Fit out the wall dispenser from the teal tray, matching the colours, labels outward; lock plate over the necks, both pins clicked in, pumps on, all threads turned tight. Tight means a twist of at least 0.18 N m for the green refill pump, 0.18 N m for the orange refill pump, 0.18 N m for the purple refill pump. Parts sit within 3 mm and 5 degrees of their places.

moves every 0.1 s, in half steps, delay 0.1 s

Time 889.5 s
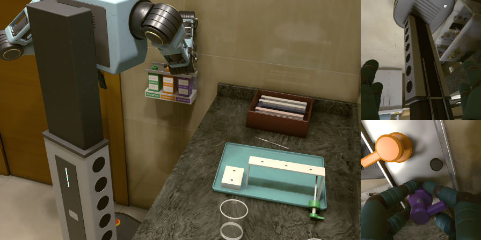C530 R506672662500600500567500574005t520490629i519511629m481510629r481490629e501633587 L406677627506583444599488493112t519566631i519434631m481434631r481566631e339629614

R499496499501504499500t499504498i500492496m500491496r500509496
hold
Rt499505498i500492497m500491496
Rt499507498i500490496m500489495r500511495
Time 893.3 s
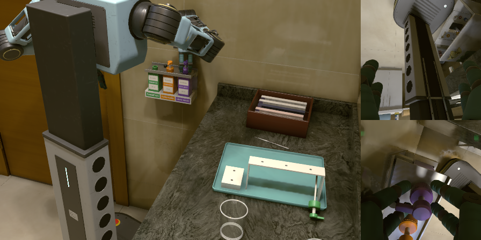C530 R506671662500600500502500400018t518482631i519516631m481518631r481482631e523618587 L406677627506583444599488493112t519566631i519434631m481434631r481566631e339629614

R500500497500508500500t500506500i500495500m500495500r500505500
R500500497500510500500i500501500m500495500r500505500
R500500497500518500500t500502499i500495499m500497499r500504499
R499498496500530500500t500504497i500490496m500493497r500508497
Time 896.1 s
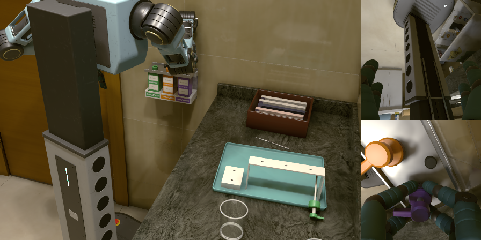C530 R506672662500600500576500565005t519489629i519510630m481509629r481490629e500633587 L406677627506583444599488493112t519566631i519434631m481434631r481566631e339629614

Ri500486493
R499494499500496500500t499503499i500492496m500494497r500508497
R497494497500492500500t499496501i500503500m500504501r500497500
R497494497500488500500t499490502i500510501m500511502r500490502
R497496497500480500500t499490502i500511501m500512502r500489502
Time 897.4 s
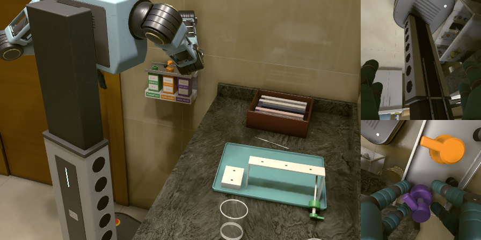C530 R506671662500600501460499592028t518478631i519522631m481522631r481478631e509630586 L406677627506583444599488493112t519566631i519434631m481434631r481566631e339629614

R502500496500336500500
R500500497500336500500
R502498496500336500500
R502498496500336500500
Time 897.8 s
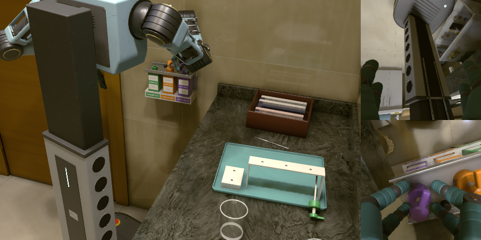C530 R506671662500600500404500528028t518478631i519522631m481522631r481478631e515627586 L406677627506583444599488493112t519566631i519434631m481434631r481566631e339629614

R500498497500334500500
R500498497500334500500
R500500497500334500500
R502500496500336500500
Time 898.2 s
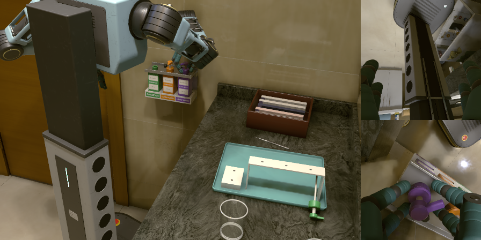C530 R506671662500600500412500453028t518478631i519522631m481522631r481478631e520623587 L406677627506583444599488493112t519566631i519434631m481434631r481566631e339629614

R500498497500336500500
R500498497500336500500
R501498499503342500500
R501498499501384501500
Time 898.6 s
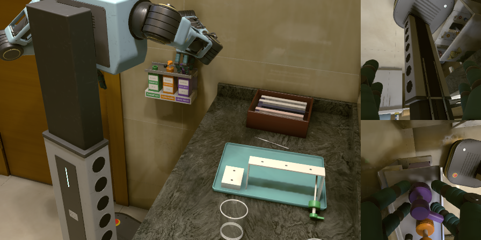C530 R506671662500600500488500401027t518478631i519522631m481522631r481478631e523619587 L406677627506583444599488493112t519566631i519434631m481434631r481566631e339629614

R501500499501430501500
hold
hold
hold
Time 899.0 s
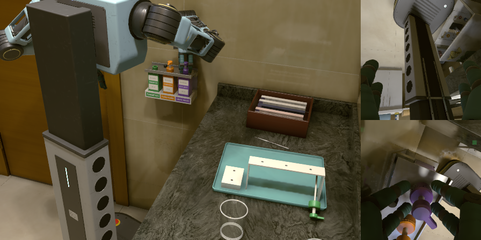C530 R506671662499600500508500400027t518478631i519522631m481522631r481478631e524618587 L406677627506583444599488493112t519566631i519434631m481434631r481566631e339629614

R500498497
hold
Rt500500501
Rt500505500i500495500m500495500r500505500
R500498497500502500500i500490500
R500498497500504500500t500506500i500496500m500495500r500505500
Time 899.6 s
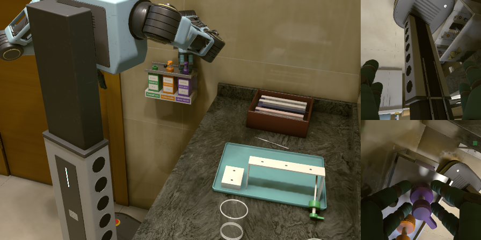C530 R506671662499600500508500400020t518482631i519518631m481519631r481481631e524618587 L406677627506583444599488493112t519566631i519434631m481434631r481566631e339629614

R500498497500508500500t500505500i500495500m500495500r500505500
R500500497500512500500t500505500i500501500m500495500r500505500
R500500497500518500500t500502499i500494498m500495498r500505498
R500500497500530500500t500504498i500489496m500493497r500507497
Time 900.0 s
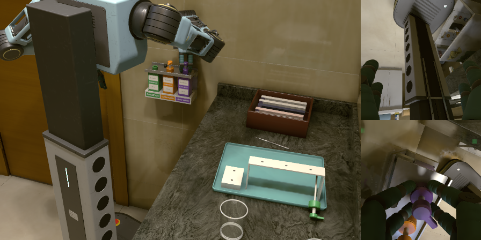C530 R506671662499600500503500400015t518486631i519517631m481514631r481487631e524618587 L406677627506583444599488493112t519566631i519434631m481434631r481566631e339629614

R500500497500568500500i500488496m500493497r500507497
R500498497500608500500t500506498i500489496m500492497r500507497
R499498499500640500500t500507497i500488495m500491496r500509496
R499498499500656500500t500508496i500487494m500490495r500511495
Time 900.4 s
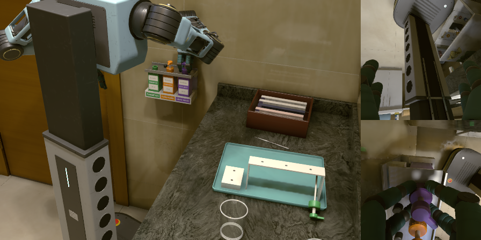C530 R506671662500600500449500414010t519487630i519513630m481511630r481489630e522620587 L406677627506583444599488493112t519566631i519434631m481434631r481566631e339629614

R499498499500662500500t500509496i500486494m500488495r500512494
R499498499500664500500t500509496i500484493m500487494r500514493
R500496497500664500500m500488495
R500496497500666500500m500489495r500513494
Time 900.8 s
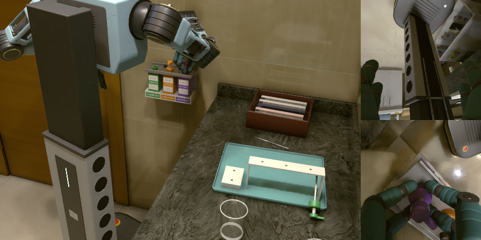C530 R506672662500600500401500483008t519488630i519512630m481509629r481490629e519624586 L406677627506583444599488493112t519566631i519434631m481434631r481566631e339629614

R500496497500666500500
R500496497501666501500
R500496497501666501500
R499496496501664501500
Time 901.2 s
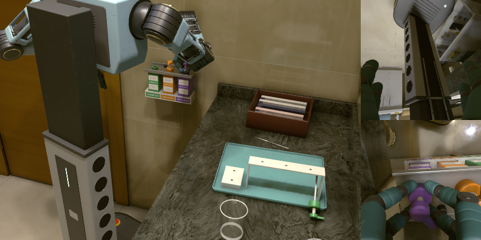C530 R506672662500600501424499565008t519488630i519512630m481509629r481490629e514627586 L406677627506583444599488493112t519566631i519434631m481434631r481566631e339629614

R499496496499664501500t499510496i500484493r500514494
R499496496499664501500
R499496496499666501500
R497496497500666500500
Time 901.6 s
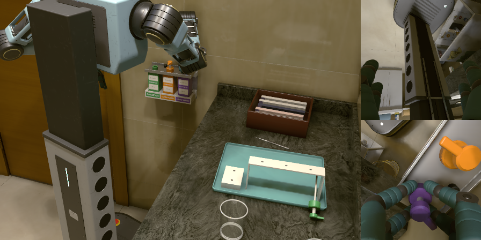C530 R507672662499600500501500600007t519488630i519511630m481509629r481490629e508630586 L406677627506583444599488493112t519566631i519434631m481434631r481566631e339629614

R497496497500666500500
R497496497500656500500
R497496497500616500500
hold
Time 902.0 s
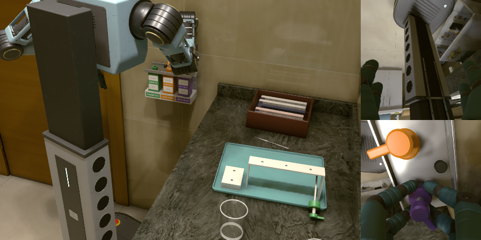C530 R507672662499600500570501572007t519488629i519511630m481509629r481490629e502632587 L406677627506583444599488493112t519566631i519434631m481434631r481566631e339629614

R497496500501530499500t499510496i501483493m501489496
hold
hold
hold
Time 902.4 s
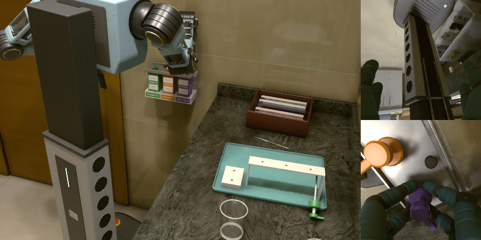C530 R507672662500600500576500565007t519488630i519511630m481509629r481490629e501633587 L406677627506583444599488493112t519566631i519434631m481434631r481566631e339629614

R500498497500500500500
hold
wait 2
Ri501483492m501489495r501514493
R500498497
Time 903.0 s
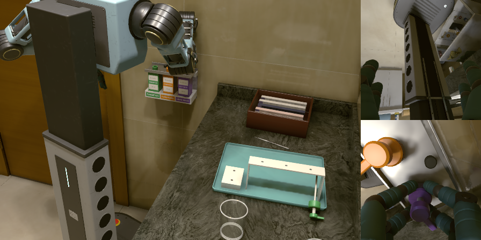C530 R507672662500600500576500565007t519488630i519511630m481509629r481490629e501633587 L406677627506583444599488493112t519566631i519434631m481434631r481566631e339629614

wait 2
Ri501484492m501490496r501514494
R499496499500498500500t499505498i501492497m501495498r501507497
R497496500501496501500t500499500i500501500m500501500r500499500
R496494498501492501500t500498500i500502500m500502500r500498500
R497494497501488501500t500496500i500504500m500504500r500496500
R497494497500482500500t500493500i500508500m500509500r500493500
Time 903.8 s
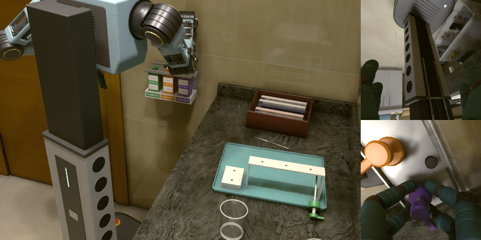C530 R506672662500600500574500567012t519486630i519514631m481511630r481488630e501633587 L406677627506583444599488493112t519566631i519434631m481434631r481566631e339629614

R497496497500470500500t499491501i500509500m500511501r500490501
R499496499500432500500t499495501i500508500m500511501r500491501
R500498497500392500500i500503500m500508501r500496501
R502500496501360499500m500502500
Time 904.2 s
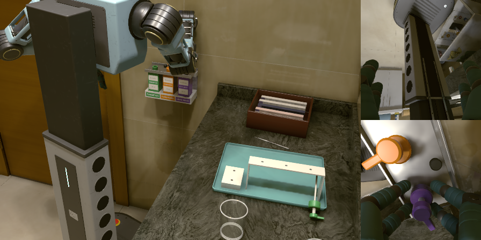C530 R506671662500600500558500582028t519478631i519523631m481522630r481479631e503632587 L406677627507583444599487493112t519566631i519434631m481434631r481566631e339629614

R502500496501344499500i500499500m500499500
R502500496501338499500
R500500497500336500500
R500498497500336500500
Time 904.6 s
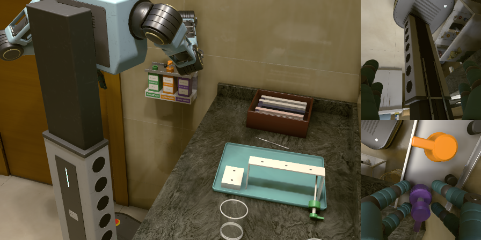C530 R506671662500600501481499598027t518479631i519522631m481522631r481479631e510630586 L406677627506583444599488493112t519566631i519434631m481434631r481566631e339629614

R502500496500336500500
R502500496500336500500
R500498497500336500500
R500498497500334500500
